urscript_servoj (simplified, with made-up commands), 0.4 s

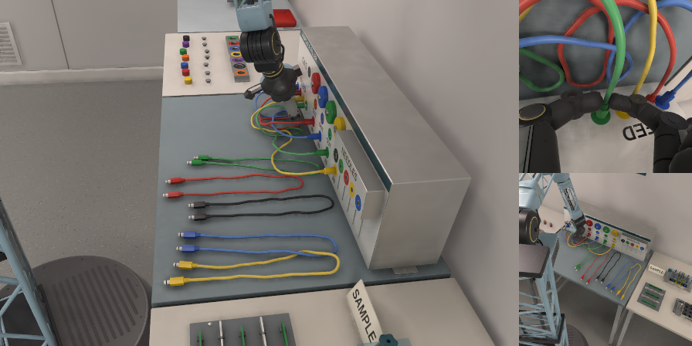R joints 0 77 -16 99 -40 -36 -27, 773 -106 894, 52 12 -84, 28 91 30, 5, tips 0 -15 158, 30 124 157, 0 13 161, -30 124 157. Torso joints 857. Camera 34 -1026 1566, 44 65 -62, 84 -54 3
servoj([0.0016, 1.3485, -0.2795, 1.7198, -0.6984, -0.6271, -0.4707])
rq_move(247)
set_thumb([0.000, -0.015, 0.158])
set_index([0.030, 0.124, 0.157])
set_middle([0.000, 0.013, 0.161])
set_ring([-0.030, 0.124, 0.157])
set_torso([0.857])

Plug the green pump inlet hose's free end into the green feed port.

servoj([0.0216, 1.3493, -0.2653, 1.6750, -0.7434, -0.5932, -0.4398])
rq_move(255)
set_thumb([0.000, -0.011, 0.155])
set_index([0.030, 0.117, 0.163])
set_middle([0.000, 0.004, 0.156])
set_ring([-0.030, 0.115, 0.164])
